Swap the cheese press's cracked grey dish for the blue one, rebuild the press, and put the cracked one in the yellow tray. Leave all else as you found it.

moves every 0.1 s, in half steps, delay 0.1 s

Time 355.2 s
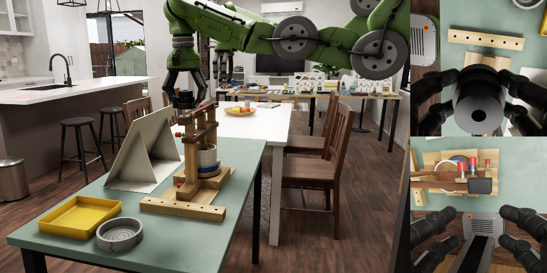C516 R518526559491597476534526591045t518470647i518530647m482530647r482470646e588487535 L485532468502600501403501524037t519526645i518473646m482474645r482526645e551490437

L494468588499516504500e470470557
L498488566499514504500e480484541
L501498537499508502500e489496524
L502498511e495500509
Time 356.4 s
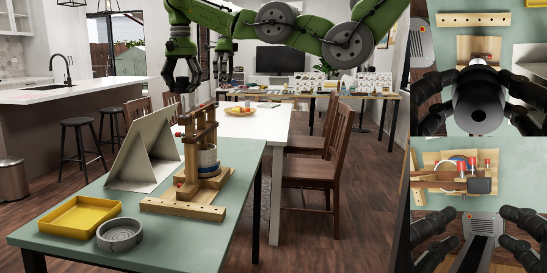C516 R518526559491597476534526590045t518470647i518530647m482530647r482470646e588487535 L483528485500600500406501535037t519526645i518473646m482474645r482526645e547486446

hold
hold
L506502496499500502500
L507508494
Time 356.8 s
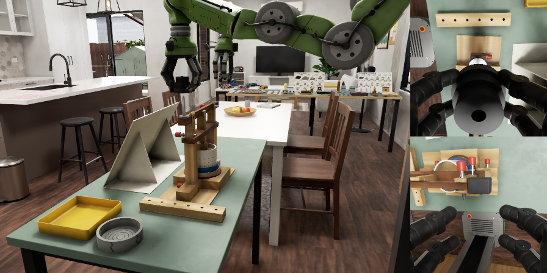C516 R518526559491597476534526591045t518470647i518530647m482530647r482470646e588487535 L483529485500600499406500534037t519526645i518473646m482474645r482526645e548486446

L506512496499500502500
L503514497
L503516497
L504518495
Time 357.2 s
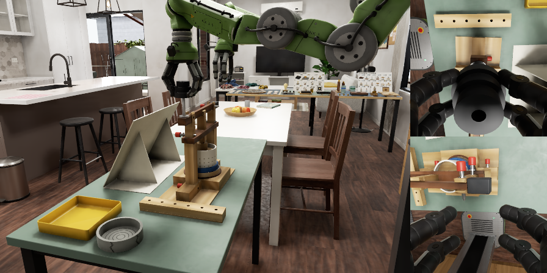C516 R518526559491597476534526591045t518470647i518530647m482530647r482470646e588487535 L483533485499600499406500535037t519526645i518473646m482474645r482526645e548490446

L503524497i501536484m501534485r501466485
L503532497
L503534497
L503534497
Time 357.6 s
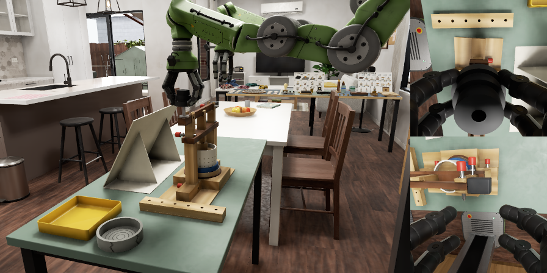C516 R518526559491597476534526591045t518470647i518530647m482530647r482470646e588487535 L484541485499600499406500534037t519526645i518473646m482474645r482526645e549495446

L503530497
L503528497
L503514497i501535484m501534485r501466485
Li501535485m501534486r501466486
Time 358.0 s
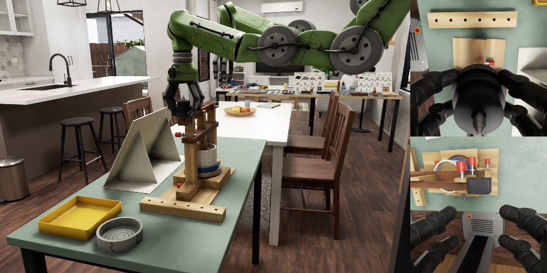C516 R518526559491597476534526591045t518470647i518530647m482530647r482470646e588487535 L483547485499600499406500535037t519526645i518473646m482474645r482526645e549499446

hold
hold
L503502499t499481494i501528490m501526491r501473491
L503496497t500493498i500510498m500509498r500491498
L503476497t500501500i500499500m500500501r500501500
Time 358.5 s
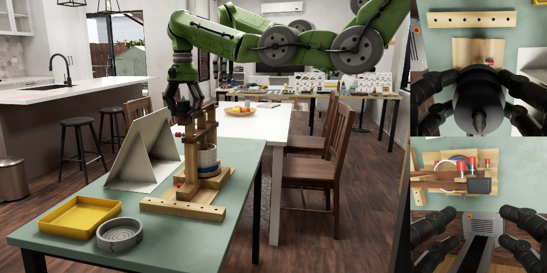C516 R519526559491597476534526591045t518470647i518530647m482530647r482470646e588487535 L484546485499600499406500535038t519527646i518473646m482473646r482527646e549499445

L501454496t500501500i500499500m500499500
L501430498t500501500i500499500m500499500r500501500
R505498498 L505434493500502500500t500505500i500496500m500495500r500505500
L507460477500504500500t500511501i500489501m500489501r500512501
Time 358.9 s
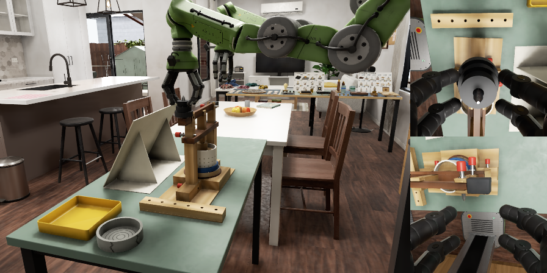C516 R519526559491597476534526591045t518470647i518530647m482530647r482470646e588487535 L483534485499600499406499535043t519530646i518470646m482471646r482529646e549492446

L507494453498506499500t500516501i500485501m500484501r500516501
L509528426497510501500t499518500i500482500m500481500r500518500
L511552406497514501500t499518500i500482500m500481500r500519500
L514564396499516502500t500517500i500481499m500481499r500519500
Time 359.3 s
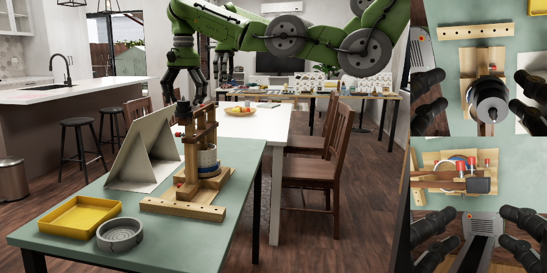C516 R519526559491597476534526590045t518470647i518530647m482530647r482470646e588487535 L485537473498600499409498541078t519548647i518454647m482453647r482546647e552494440

L515564394499516502500t500516500i500482499m500482499r500518500e538546446
L515564394497516501500t500517500i500482500m500482500r500518500e539538449
L515564394497516503500t500511500i500487500
L514564396497516503500i500494500m500494500
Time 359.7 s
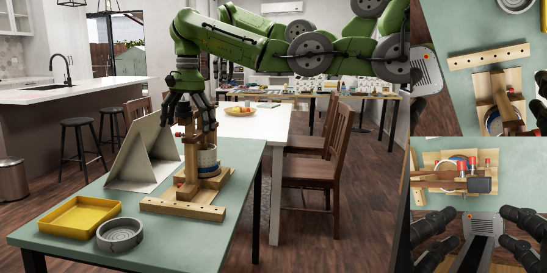C516 R519526559491597476534526590045t518470647i518530647m482530647r482470646e588487535 L488553447495600499415497553126t518572647i518427647m482427647r482573647e563507425

L512564395497514501500t500502500
L512564395497514501500t500501500
L514564396497516503500
L515564394497516503500
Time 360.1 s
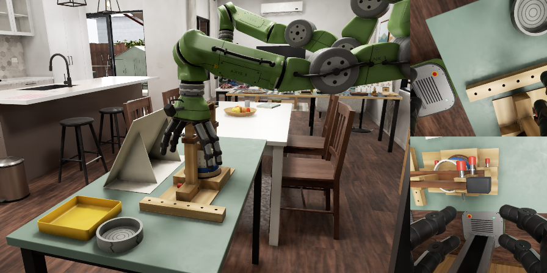C516 R519526559491597476534526590045t518470647i518530647m482530647r482470646e588487535 L490568424494600498422496563126t518574647i518426647m482426647r482574647e571515417

L515564394497516503500
L514562396497516503500
L516562397497516503500
L518562398496522505500
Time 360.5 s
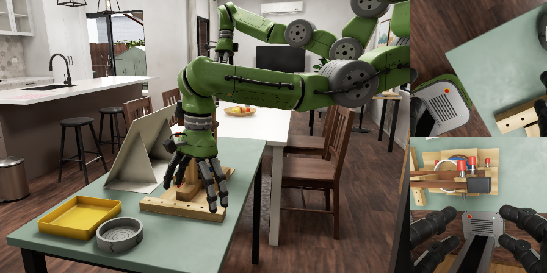C516 R519526559491597476534526591045t518470647i518530647m482530647r482470646e588487535 L493582401492600498431496572126t518574647i518426647m482426647r482574647e576520411

L522564397493528506500
L530564400490536509500
L537562405489542511500
L535552419487540510500
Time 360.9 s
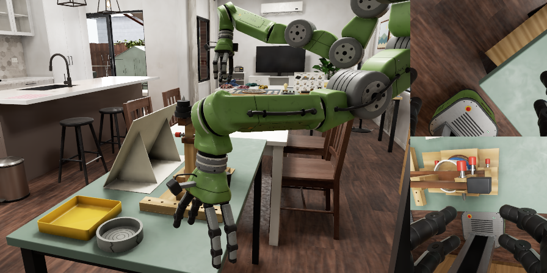C516 R519526559491597476534526591045t518470647i518530647m482530647r482470646e588487535 L499596379485599496452497588126t518574647i518426647m482426647r482574647e581525406

L531542437488536508500
L519522467493522506500
L508506490
L501498498497500501500
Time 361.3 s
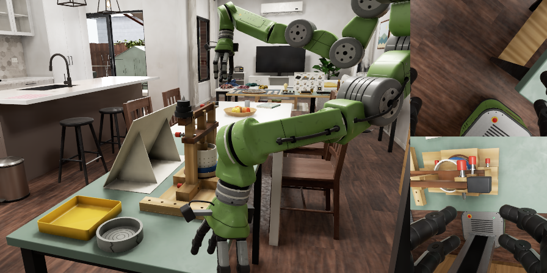C516 R519526559491597476534526591045t518470647i518530647m482530647r482470646e588487535 L503602371480598494468499595126t518574647i518426647m482426647r482574647e585528406

hold
hold
B505500497
B514499491
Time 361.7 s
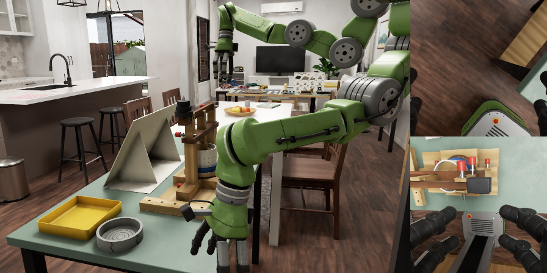C516 R519526559490597476534526590045t518470647i518530647m482530647r482470646e587487535 L503602371480598493468500595126t518574647i518426647m482426647r482574647e584528406

B524498484
B532498479
B539498474
B545497471
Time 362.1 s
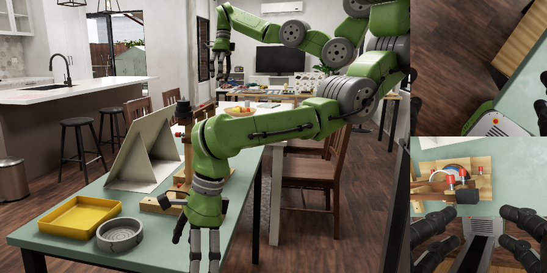C516 R513526571489597477539526588045t518470647i518530647m482530647r482470646e580487543 L486602385480598495474500597126t518574647i518426647m482426647r482574647e569528415

B548496469
B549496468
R506496500500500500500 B548496468
R509496499 B546497470
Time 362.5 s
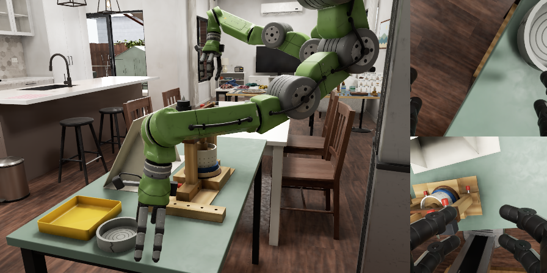C516 R505526592487597478548526584045t518470647i518530647m482530647r482470646e570487557 L459602409480598496484500599126t518574647i518426647m482426647r482574647e546528430

B541497473
B534498477
B526498483
B517499489
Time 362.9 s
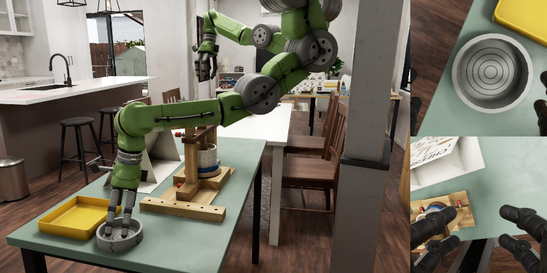C516 R501527607486597478554526580045t518470647i518530647m482530647r482470646e563487568 L442602428479598498491501600126t518574647i518426647m482426647r482574647e531528443

B507500495
hold
hold
hold
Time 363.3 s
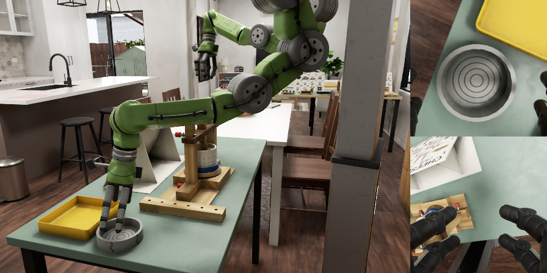C516 R501526608485597479554526580045t518470647i518530647m482530647r482470646e563487569 L441602429479598498492500600126t518574647i518426647m482426647r482574647e529528444

hold
hold
hold
hold
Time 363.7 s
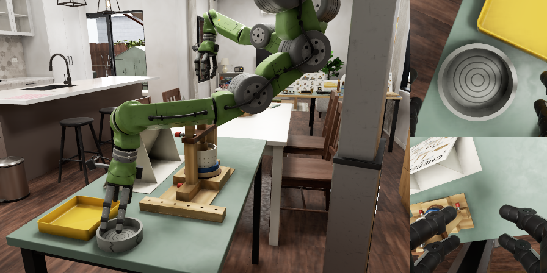C516 R500527609486597479554526580045t518470647i518530647m482530647r482470646e562487569 L441602430479598498492500600126t518574647i518426647m482426647r482574647e529528444

hold
hold
L508520497
L510542497
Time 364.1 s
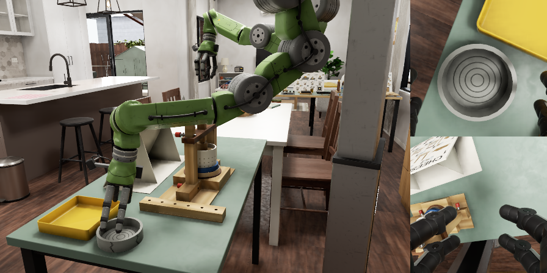C516 R501526608485597479554526580045t518470647i518530647m482530647r482470646e562487569 L441604429479598498492500600126t518574647i518426647m482426647r482574647e529528444

L508548497
L503544497
L503542499
L504534500
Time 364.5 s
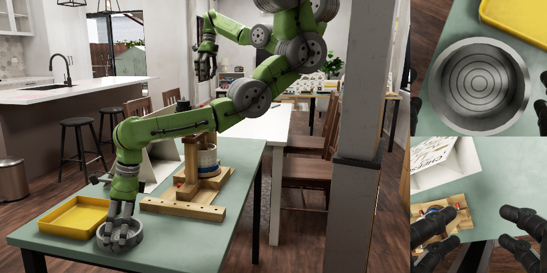C516 R501526609485597479554526580045t518470647i518530647m482530647r482470646e562487569 L442614429480598498492500600126t518574647i518426647m482426647r482574647e528531444

L503516499
L503504499
hold
hold
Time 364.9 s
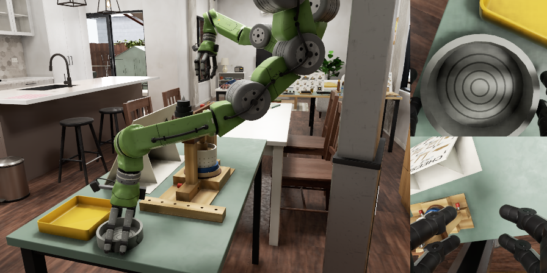C516 R501526609485597479554526580045t518470647i518530647m482530647r482470646e562487569 L442617429479598498492500600126t518574647i518426647m482426647r482574647e528532444

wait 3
L502500501
R503498499
hold
hold
Lt500497500i500503500m500503500r500497500
L503498499t500491500i500509500m500508500r500492500
Lt500488500i500512500m500511500r500489500
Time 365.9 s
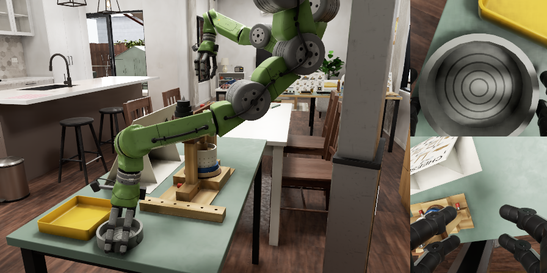C516 R501526609485597479554526580045t518470647i518530647m482530647r482470646e562487569 L442617429479598498492500600126t518572647i518428647m482428647r482572647e528532444

Lt500490499i500511499m500511499r500490499
Lt500493499i500504499m500503499r500497499
Lt500501501i500508501m500505501r500494501
Lt500489504i500526503m500524503r500476503
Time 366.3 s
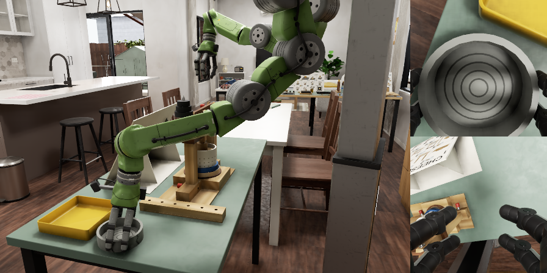C516 R501526609485597479554526580045t518470647i518530647m482530647r482470646e562487569 L442617429479598498492500600111t518563646i518436645m482437646r482564646e528532444

Lt500476504i500543501m500541501r500459501
L502494501t500470502i500547498m500544498r500452498
L502474501i500546498
L497448501498500499500r500453498
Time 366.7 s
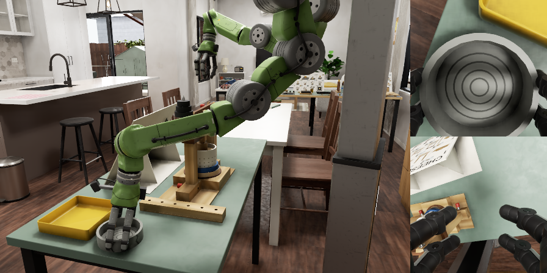C516 R501526609485597479554526580045t518470647i518530647m482530647r482470646e562487569 L442616429479598498492500600108t519563648i518439647m482440647r482563647e528531444

L482424502494494493500
L470412506489490489500
L454410512488486487500
L446420518488482487500
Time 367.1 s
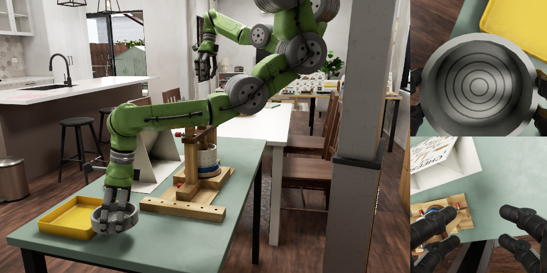C516 R501526609485597479554526580045t518470647i518530647m482530647r482470646e562487569 L438600430484598492487506599108t519562648i518438647m482440647r482562647e521525445

L437446531492478493500
L429476545496476499500
L432508555502476505500
L434530560508478512500
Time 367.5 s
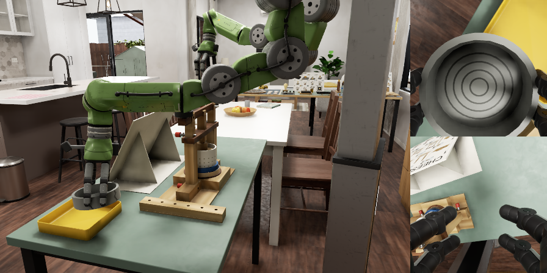C516 R501526609485597479554526580045t518470647i518530647m482530647r482470646e562487569 L423591438491598485471512595108t519562648i518438647m482440647r482562647e504520448

L438542560509480514500
L444540556509482514500
L460530542508488514500
L475516527505492510500
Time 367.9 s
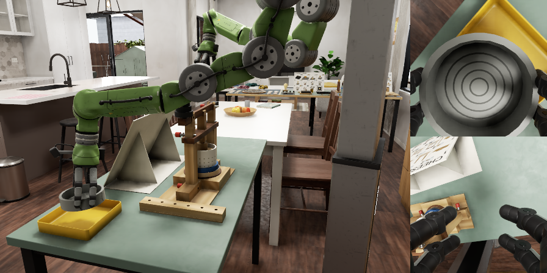C516 R501526609485597479554526580045t518470647i518530647m482530647r482470646e562487569 L410600451485598489456503590108t519562648i518438647m482440647r482562647e494521452

L489508513
hold
hold
L503496499501500503500
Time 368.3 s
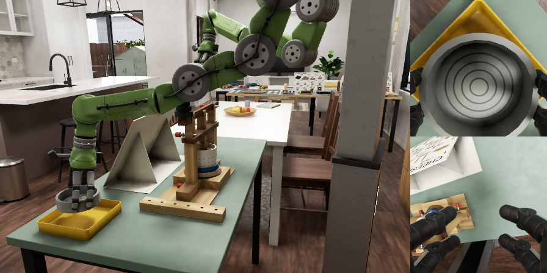C516 R501526609485597479554526580045t518470647i518530647m482530647r482470646e562487569 L407602453482598490454501589108t519562648i518438647m482440647r482562647e493521452

hold
hold
L503520497
L504540495501498498500i501547498m501544498r501453498
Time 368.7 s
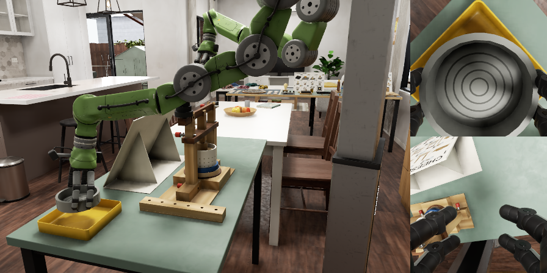C516 R501526609485597479554526580045t518470647i518530647m482530647r482470646e562487569 L407602453481598490454500589108t519562648i518438647m482440647r482562647e493521452

L503544497
L501538498
L503536499
L504532500
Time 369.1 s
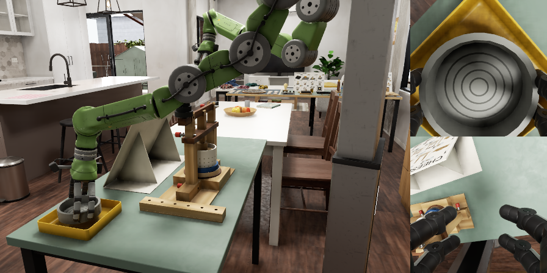C516 R501526609485597479554526580045t518470647i518530647m482530647r482470646e562487569 L407612452483598490453500588108t519562648i518438647m482440647r482562647e489521452

L504518500i501547498m501544498r501453498
Lt499473502i501547498m501544498r501453498
Li501547498m501544498r501453498
Li501547498m501544498r501453498
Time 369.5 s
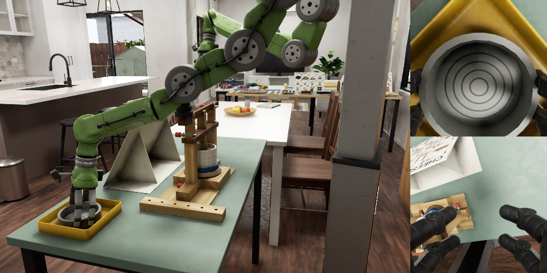C516 R501526609485597479554526580045t518470647i518530647m482530647r482470646e562487569 L407616452482598490453500588108t519562648i518438647m482440647r482562647e488521452

Lt499480502i501536500m501533500r501464501
Lt500493501i500512502m500511502r500488502
L504498501t500501500i500499500m500499500r500501500
Lt500501500i500499500m500499500r500501500
L503496499t500501500i500499500m500499500r500501500
L503480499t500502500i500499500m500499500r500502500
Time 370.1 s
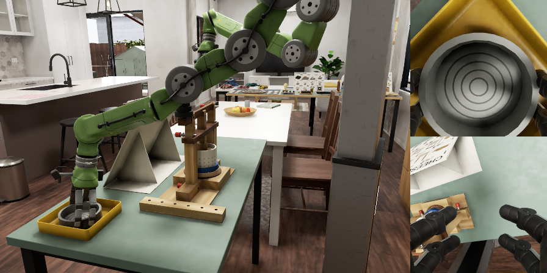C516 R501526609485597479554526580045t518470647i518530647m482530647r482470646e562487569 L407616453482598490453500588113t519565647i518436646m482437647r482564647e488521452

L503460499t500505500i500495500m500495500r500505500
L503444499t499505500i500494500m500494500r500506500
L506438500r500503500
L516434502m500497499r500501500
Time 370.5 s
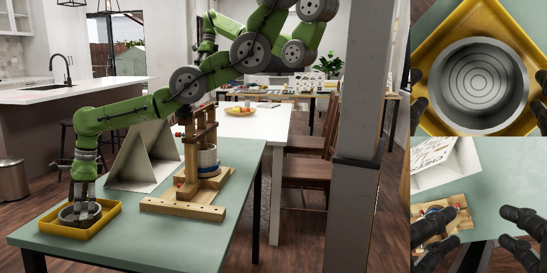C516 R501526609485597479554526580045t518470647i518530647m482530647r482470646e562487569 L407607452482598490453500588124t519570647i518430646m482431647r482570646e493522452

L528432504e536492501
L545432506t500500499m500499500e547494501
L553432508
L545448505
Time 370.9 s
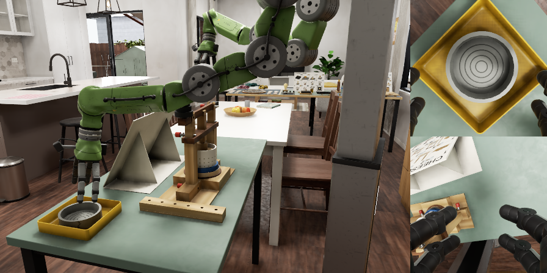C516 R501526609486597479554526580045t518470647i518530647m482530647r482470646e562487569 L414592454481598490453500588125t518570647i518429646m482429646r482571647e504521452

L529464503
L515484501
L504496500
hold
